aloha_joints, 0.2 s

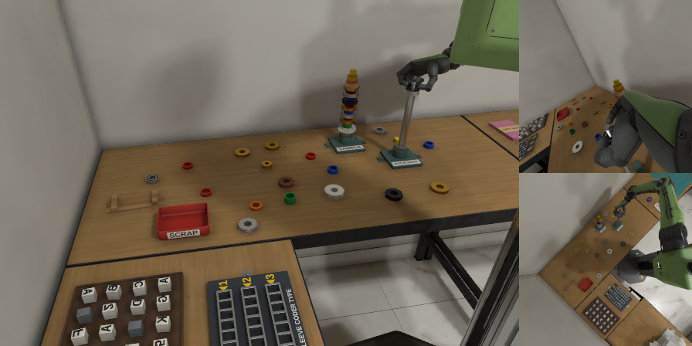R joints -49 68 63 64 111, 238 -480 241, 12 81 -57, 99 -15 0, 15, tips 17 26 106, 17 67 107, 6 43 74, -10 40 66. Torso joints 878. Base. Camera 94 696 704, 40 -72 -56, -88 -47 -2
[-0.849, 1.192, 1.091, 1.125, 1.936, 0.15, 0.017, 0.026, 0.106, 0.017, 0.067, 0.107, 0.006, 0.043, 0.074, -0.010, 0.040, 0.066, 0.878, 0.000, 0.000, 0.000]

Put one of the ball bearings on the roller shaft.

[-0.850, 1.193, 1.091, 1.125, 1.936, 0.13, 0.017, 0.026, 0.106, 0.017, 0.068, 0.107, 0.006, 0.043, 0.074, -0.010, 0.040, 0.066, 0.878, 0.000, 0.000, 0.000]
